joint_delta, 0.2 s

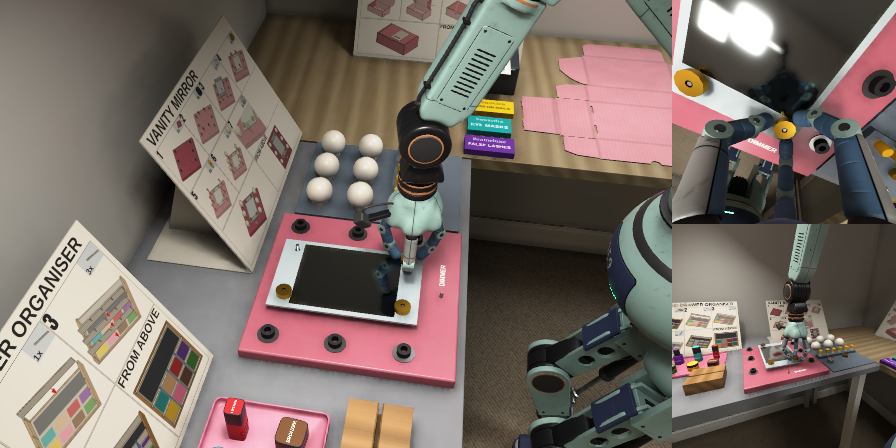R joints -7 32 117 -3 23 99, 409 55 54, 0 0 -100, 1 -100 0, 29, tips 0 -23 146, 21 8 146, -18 14 146. Torso joints 277. Base. Camera 407 822 841, 12 -72 -68, -99 -17 1

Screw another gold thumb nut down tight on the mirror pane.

R500501500500500500511t500495501i503508501m492500501
